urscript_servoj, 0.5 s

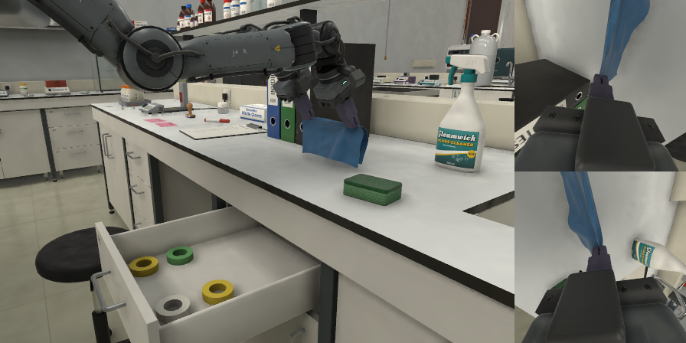R joints 40 -4 -10 61 -17 -69 -77, 734 -106 378, 50 14 -85, 83 22 52, 2. L joints 46 0 -39 63 -20 -79 -20, 693 46 379, 50 13 -86, -83 -22 -52, 2. Torso joints 556. Base. Camera 265 -859 505, 29 92 -28, 95 -30 -2
servoj([0.7064, -0.0622, -0.1679, 1.0628, -0.3020, -1.2081, -1.3372]) # right
rq_move(249) # right
servoj([0.7965, 0.0051, -0.6805, 1.0979, -0.3437, -1.3775, -0.3559]) # left
rq_move(249) # left
set_torso([0.556])
set_base([0.000, 0.000, 0.0000])

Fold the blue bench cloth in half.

servoj([0.7062, -0.0611, -0.1702, 1.0631, -0.2999, -1.2077, -1.3368]) # right
rq_move(255) # right
servoj([0.7966, 0.0054, -0.6820, 1.0975, -0.3428, -1.3790, -0.3553]) # left
rq_move(255) # left
